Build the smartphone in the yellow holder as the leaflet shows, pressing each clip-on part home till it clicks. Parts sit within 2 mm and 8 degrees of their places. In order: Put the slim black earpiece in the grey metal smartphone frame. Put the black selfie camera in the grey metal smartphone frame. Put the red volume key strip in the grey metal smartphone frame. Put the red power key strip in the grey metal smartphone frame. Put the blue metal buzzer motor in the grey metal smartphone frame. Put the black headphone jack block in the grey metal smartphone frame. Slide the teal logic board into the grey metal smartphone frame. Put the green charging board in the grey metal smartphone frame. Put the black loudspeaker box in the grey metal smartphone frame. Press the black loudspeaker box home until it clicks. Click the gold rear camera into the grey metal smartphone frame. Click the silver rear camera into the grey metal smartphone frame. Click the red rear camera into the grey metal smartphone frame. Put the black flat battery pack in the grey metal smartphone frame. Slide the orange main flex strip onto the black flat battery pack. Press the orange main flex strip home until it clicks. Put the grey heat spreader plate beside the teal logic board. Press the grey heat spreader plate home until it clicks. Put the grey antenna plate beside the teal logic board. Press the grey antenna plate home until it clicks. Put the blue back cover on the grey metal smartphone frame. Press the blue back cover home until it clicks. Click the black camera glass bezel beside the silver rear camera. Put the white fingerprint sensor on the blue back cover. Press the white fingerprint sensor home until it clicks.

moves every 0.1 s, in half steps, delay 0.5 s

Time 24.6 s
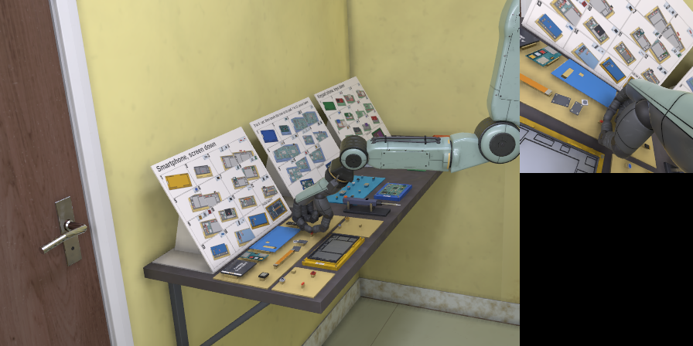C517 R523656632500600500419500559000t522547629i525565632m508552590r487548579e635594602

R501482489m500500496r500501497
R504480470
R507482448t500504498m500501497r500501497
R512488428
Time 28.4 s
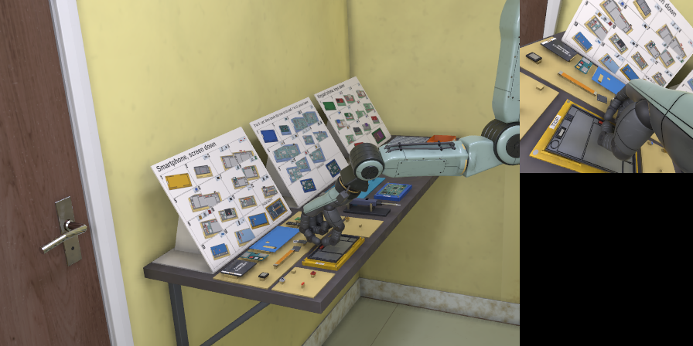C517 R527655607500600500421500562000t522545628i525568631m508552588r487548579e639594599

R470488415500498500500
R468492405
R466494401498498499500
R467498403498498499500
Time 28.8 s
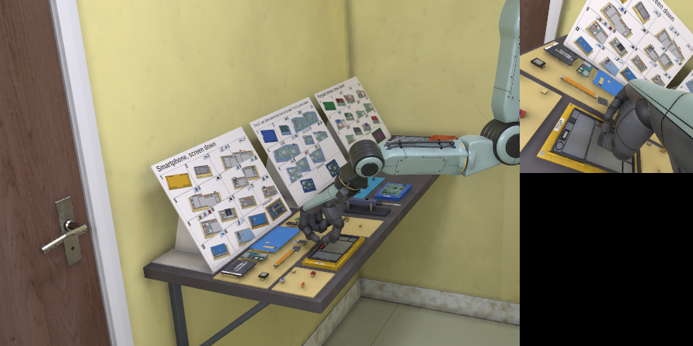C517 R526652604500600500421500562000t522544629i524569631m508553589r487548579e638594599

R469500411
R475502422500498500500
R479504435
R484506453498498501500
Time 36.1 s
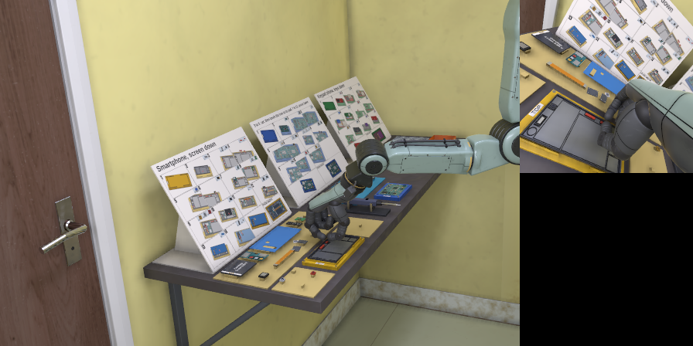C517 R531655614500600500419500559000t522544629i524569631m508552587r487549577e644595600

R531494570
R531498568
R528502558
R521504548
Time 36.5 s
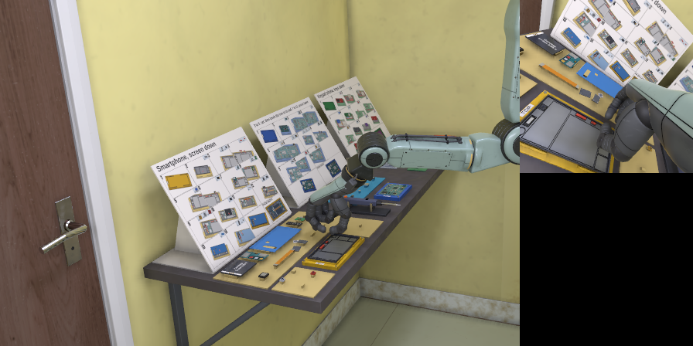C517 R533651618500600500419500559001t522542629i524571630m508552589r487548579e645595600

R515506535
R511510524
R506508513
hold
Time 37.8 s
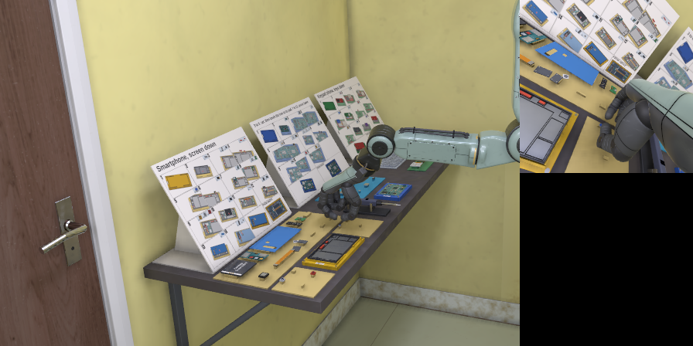C517 R543654641500600500422500562001t522542629i524571630m508553589r487548580e651595599

R500504500
hold
hold
Rt500502499i500499500
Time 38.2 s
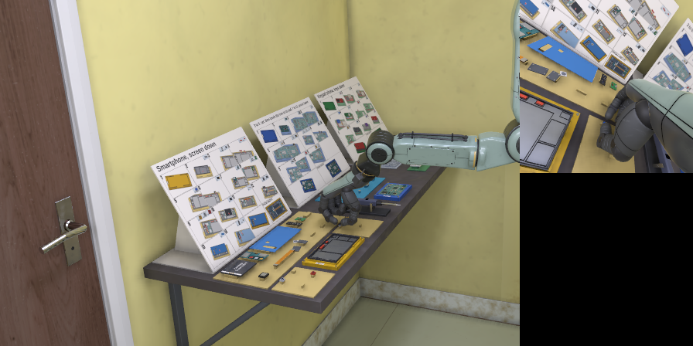C517 R543656641500600500424500566001t522542629i524571630m508553589r487548580e650595599

Rt500506499i500495500
Rt500505500
Rt500504500i501495500
Rt500503500i501495500
Rt500500499i500498499
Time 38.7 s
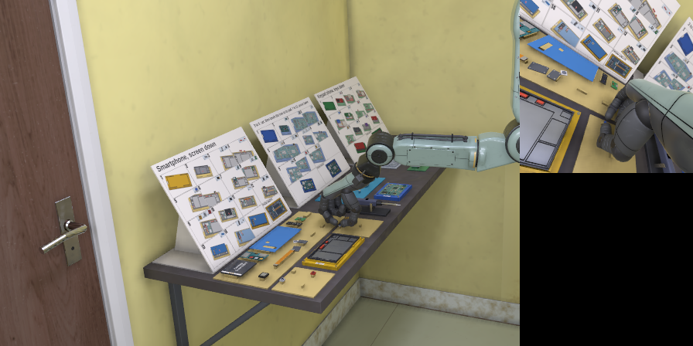C517 R542657641500600500424500565001t522542629i524571630m508553589r487548580e650595599

Rt501503497i501497497m500500496r500500497
Rr500500496
Rt501505498i501496498m500500496
Rm500500496r500500497
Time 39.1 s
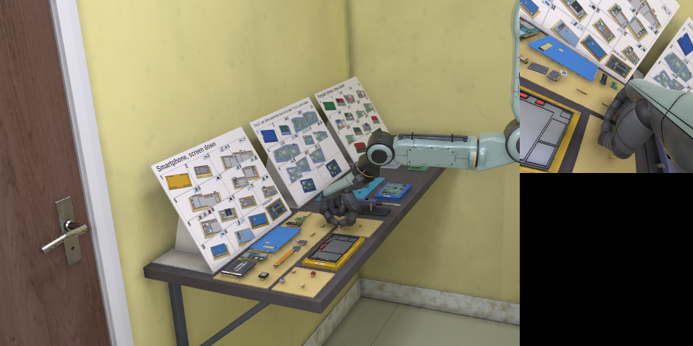C517 R542657641500600500424500565000t522546629i525567631m508553589r487548580e650595599

Rm500500496r500500497
Rm500500496r500500497
Rm500500496r500501497
R500498500m500500496r500501497
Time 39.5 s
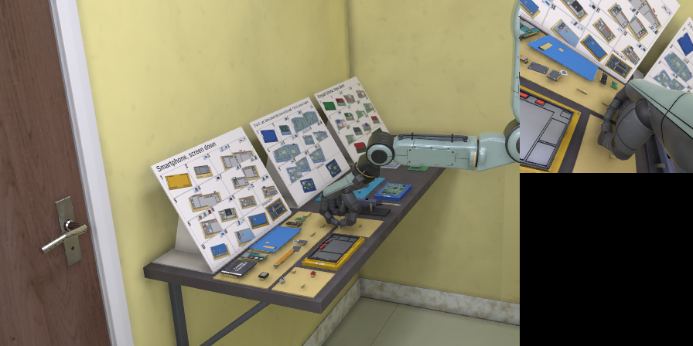C517 R543657641500600500424500565000t522546628i525566630m508553586r487548576e650595599

R501492496
R498486488i500496498m500501498r500501498
R493484471
R490484451500498500500
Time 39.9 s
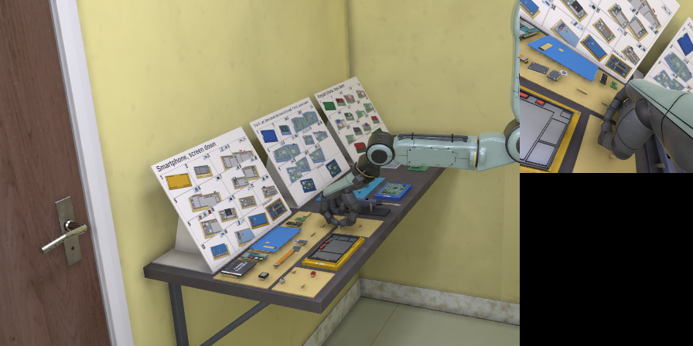C517 R543657641500600500424500565000t522546629i525566631m508553581r487549573e650595599

R486488431500496500500r500501499
R483492415500496500500
R480494406500496500500
R480496404498496501500
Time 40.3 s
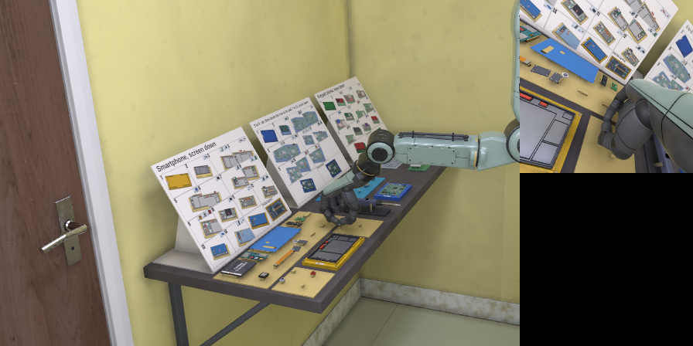C517 R542655639500600500425500566000t522546629i525566631m508554577r487550570e651595599

R479498402498496499500
R480500404498496499500
R481502410498494501500
R482504418
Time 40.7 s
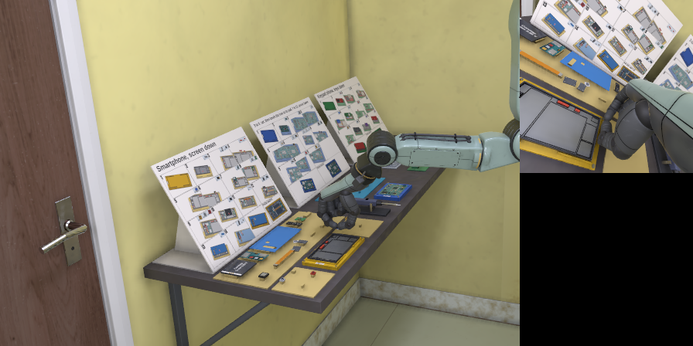C517 R539652622500600501423499564000t522546629i525566631m508554577r487551568e651595599

R486504433498496499500
R488504447
R493508462
R495508476498498501500
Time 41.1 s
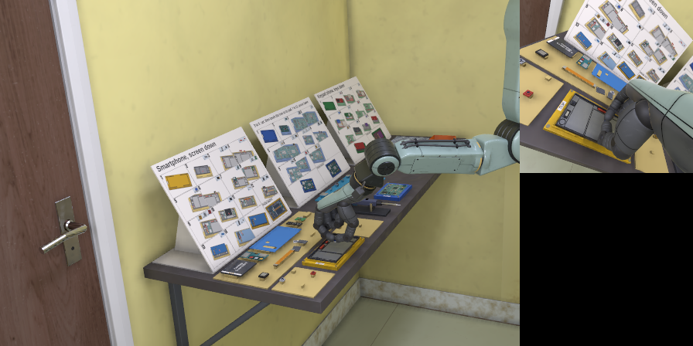C517 R535652601500600501421499562000t522546629i525566631m508554577r487551568e647595599

R497504490
hold
hold
R500502500
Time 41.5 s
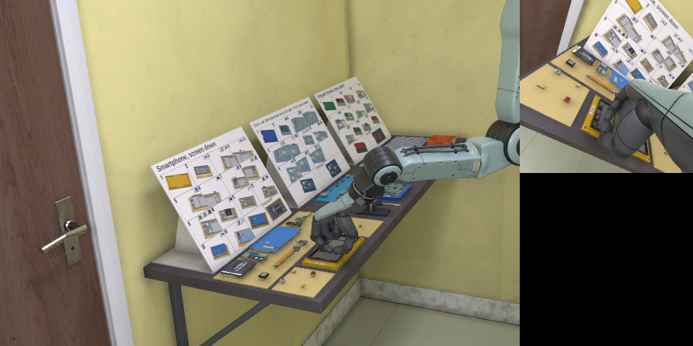C517 R532653587500600501420499560000t522546629i525566631m508554577r487551568e641595598

R499506498
hold
R500502500
R500502500
hold
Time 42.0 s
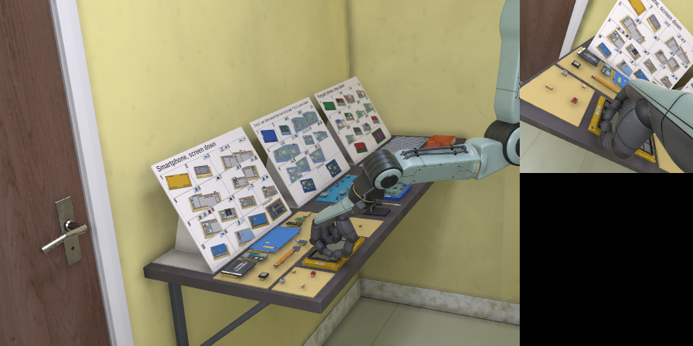C517 R531654585500600500419500559000t522546629i525566631m508554577r487551568e640595597

hold
Rt500504498i500497499
Rt500501500i500499500
Rt500499500i500501500
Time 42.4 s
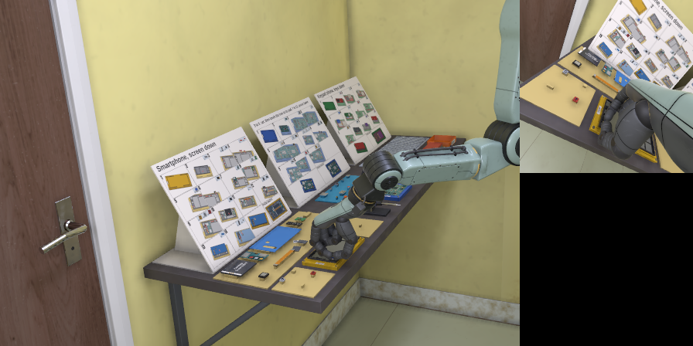C517 R531655585500600500419500559000t522546629i525566631m508554577r487551568e640595597

hold
Rt500498500
Rt500497500i500503500m500499505r500498504
Rm500500507r500499506
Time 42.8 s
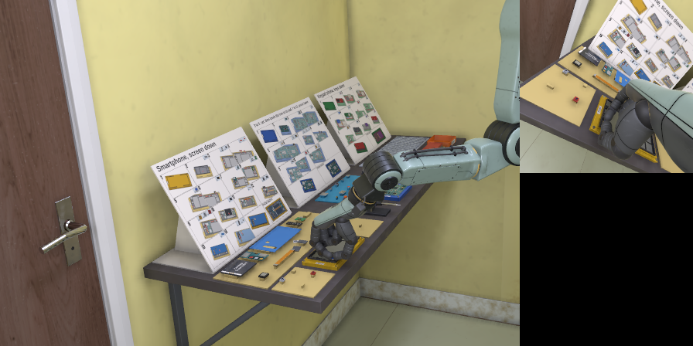C517 R531655585500600500419500559000t522546629i525566631m508554577r487551568e640595597

Rm500500507r500499507
Rm500500507r500499506
Rm500499506r500499505
hold
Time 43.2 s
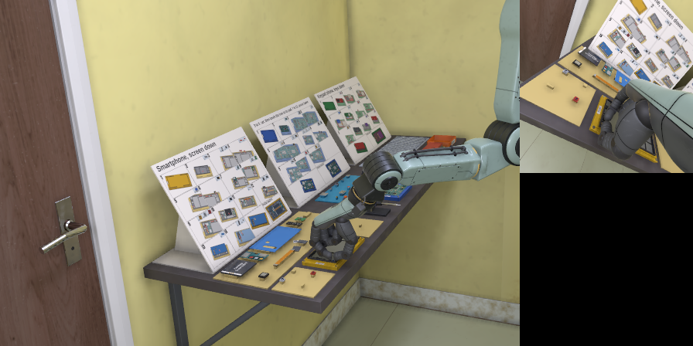C517 R531655585500600500419500559000t522545629i525567631m508554577r487551568e640595597

hold
R501492504i500501500
R502482514
R504480534
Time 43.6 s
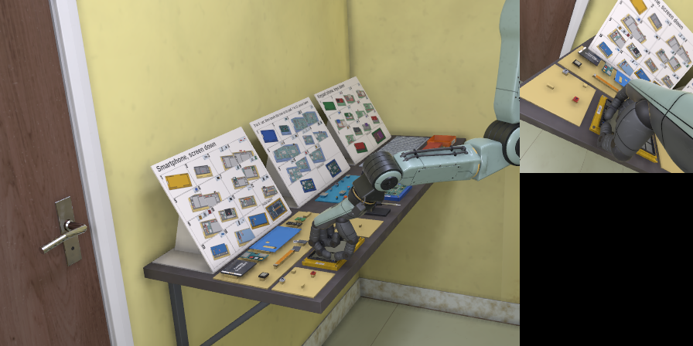C517 R531655585500600500419500559000t522543629i525570631m508553585r487549576e640595597

R505484559
R507488581
R510490595
R510492603
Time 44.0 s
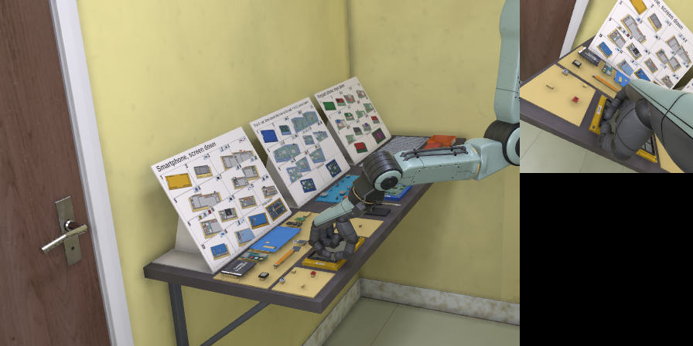C517 R531654585500600500419500559000t522542629i525570631m508552589r487549579e640595597

R511494605
R511498605
R511498605
R511498605
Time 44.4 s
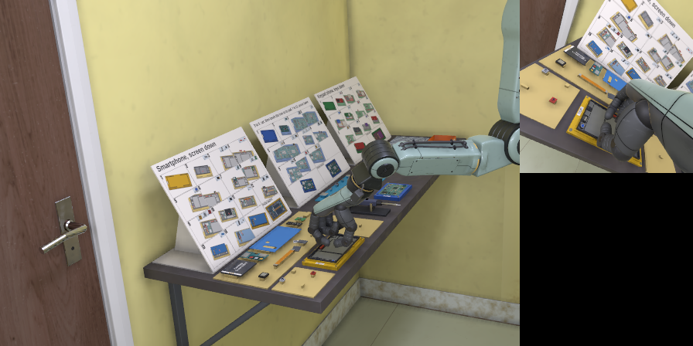C517 R532651597500600500419500559000t522542629i525571631m508552589r487549579e644595599

R510500603
R509502600
R508504591
R506504577
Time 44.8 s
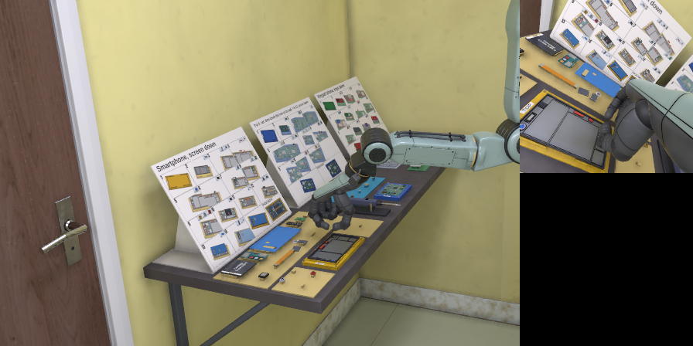C517 R535649620500600499419500559000t522542629i525571631m508552589r487549579e647595600

R506504561
R504506541
R504506526
R502504512
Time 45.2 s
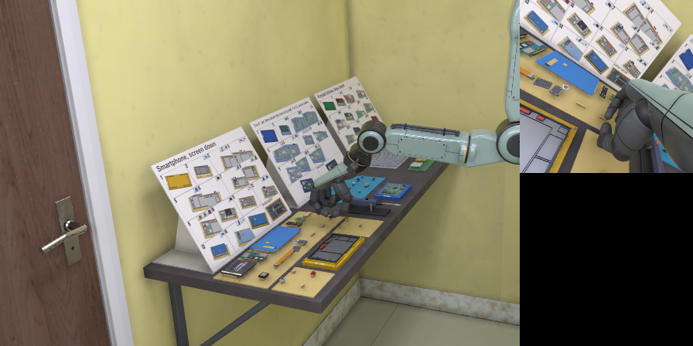C517 R537649643500600499419500559000t522542629i525571631m508552589r487549579e645595601

hold
hold
hold
R500510500
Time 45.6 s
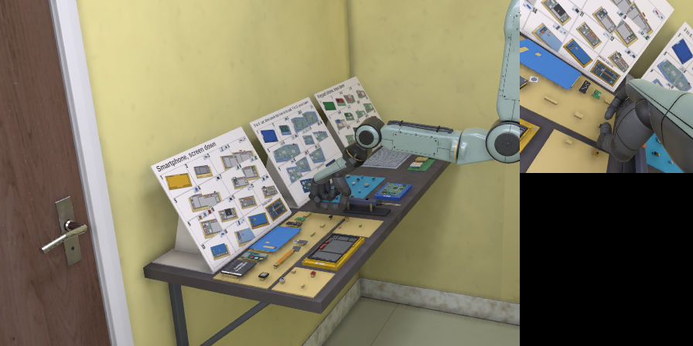C517 R538651657500600500419500559000t522542629i525571631m508552589r487549579e642595603

R500520500
R500520500
R500514500
R500508500
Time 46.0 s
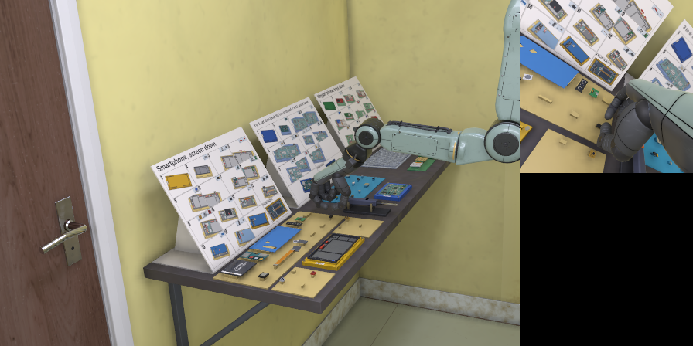C517 R538651658500600500419500559000t522542629i525571631m508552589r487549579e641595604

R500506500
R500506500
hold
hold
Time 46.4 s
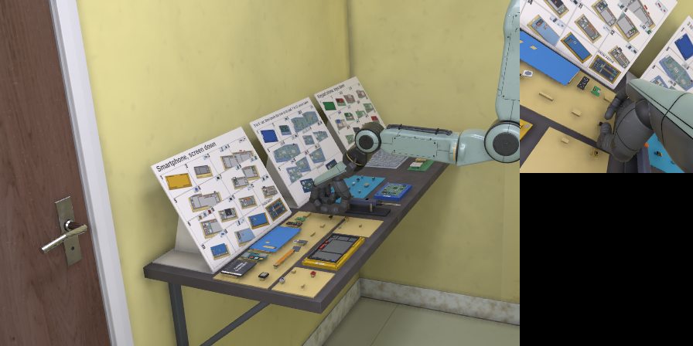C517 R538654658500600500419500559000t522542629i525571631m508552589r487549579e641595604

Rt500502500i500498500
Rt500505500i500495500
Rt500505500i500495500
Rt500504500i500494500
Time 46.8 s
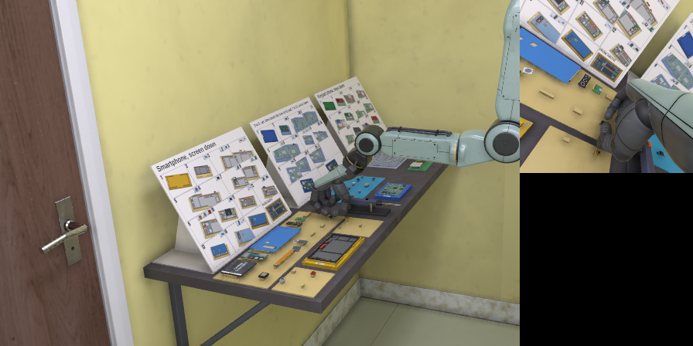C517 R538656658500600500419500559000t522542629i525571631m508552589r487549579e641595604

Rt500499499i500499499
Rt501502498i501497498m500500499r500500499
Rt501504497i501496497m500500496r500500496
hold
Rm500500496r500500496
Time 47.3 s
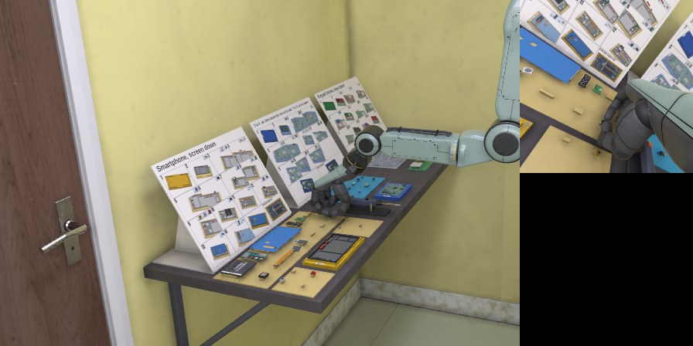C517 R538656658500600500419500559000t522546629i525567631m508552589r487549579e641595604

Rm500500496r500500497
R501492496m500500496r500500497
R501482489m500500496r500501497
R499480469
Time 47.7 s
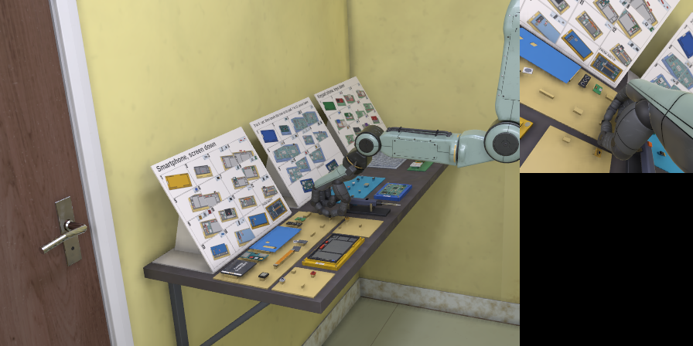C517 R538656658500600500419500559000t522545629i525566631m508552588r487549578e641595604

R497482447m500500497r500501497
R496488424
R494492410m500501498r500501498
R493498408
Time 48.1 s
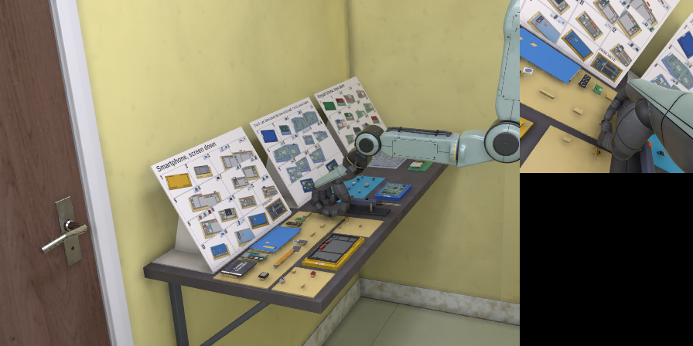C517 R538656658500600500419500559000t522545629i525566631m508553582r487549573e641595603

R495502414
R495504428
R497506442
R498508459
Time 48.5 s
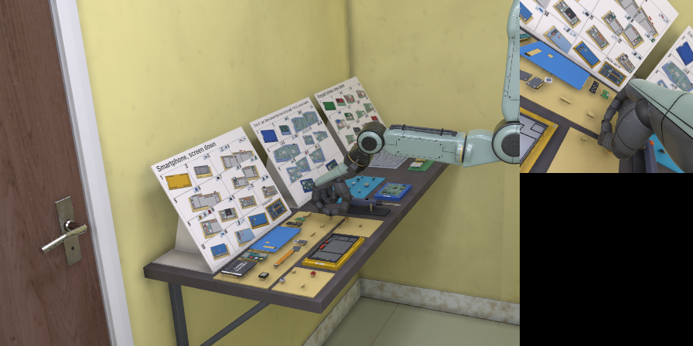C517 R538652647500600501419499559000t522545629i525566631m508553578r487550569e645595601

R499510475
hold
R499502498
hold
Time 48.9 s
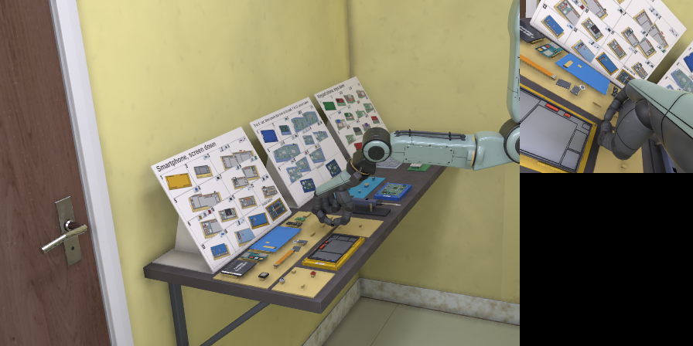C517 R537652629500600501419499559000t522545629i525566631m508554577r487551569e649595600

hold
R500504500
R500508500499502498500
R500508500
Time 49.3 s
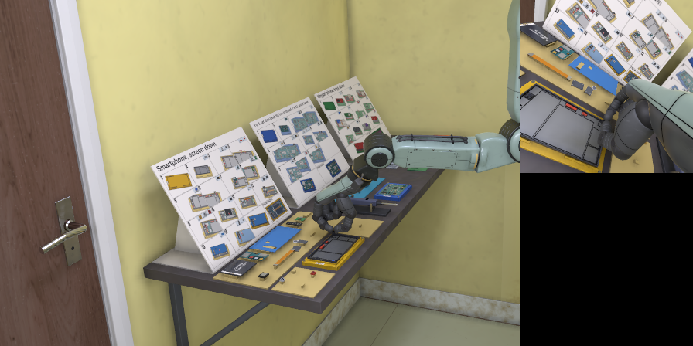C517 R536653622500600501419500559000t522545629i525566631m508554577r487551569e649595600

R500504500500502500500
R500504500
hold
hold
Rt500503498i500497498
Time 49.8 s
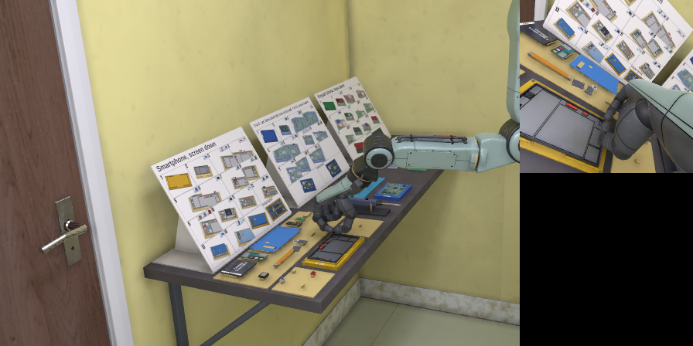C517 R536654622500600500420500560000t522545629i525566631m508554577r487551569e649595600

Rt500501499i500499499
Rt500499500i500501500
hold
Rt500499500i500501500
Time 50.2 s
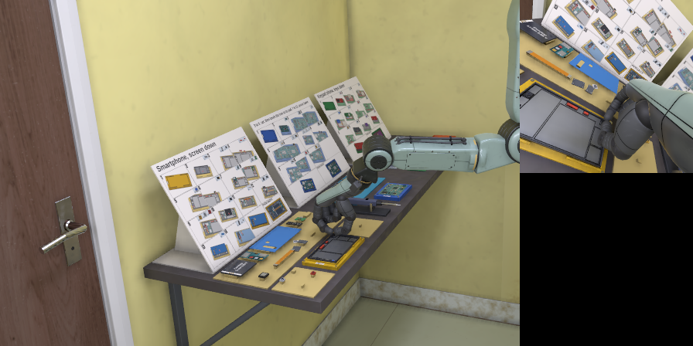C517 R536655622500600500420500560000t522545629i525566631m508554577r487551569e648595600

Rt500498500i500502500m500500501r500500501
Ri500502500
Rt500499500i500502500m500499503r500499503
Rr500499502
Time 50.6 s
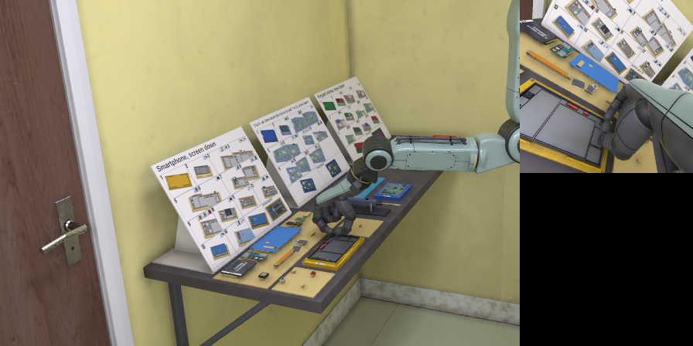C517 R536655622500600500420500560000t522545628i525566631m508554577r487551569e649595600

Rm500500503r500499502
Rm500500505r500499504
Rm500500507r500499506
Rm500500506r500499506
R500498500m500500504
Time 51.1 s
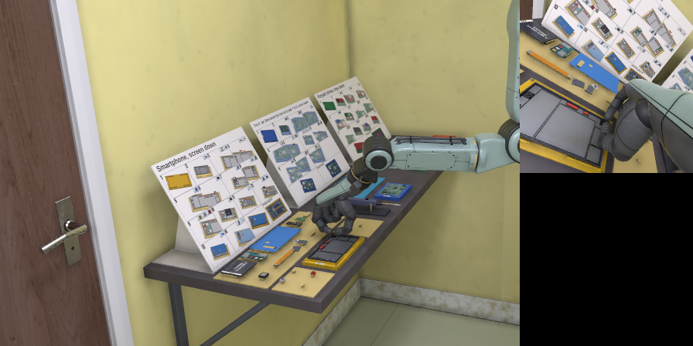C517 R536655622500600500420500560000t522543628i525569631m508553580r487550571e649595600

R500486500r500500502
R500474500
R500468500r500500501
R500468500m499500501
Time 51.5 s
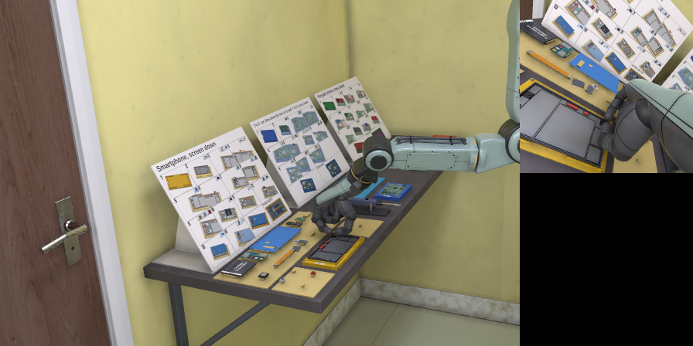C517 R536655622500600500420500560000t522543629i525570631m508553586r487549576e649595600

R500472500
R500480500
R500490500
R500496500
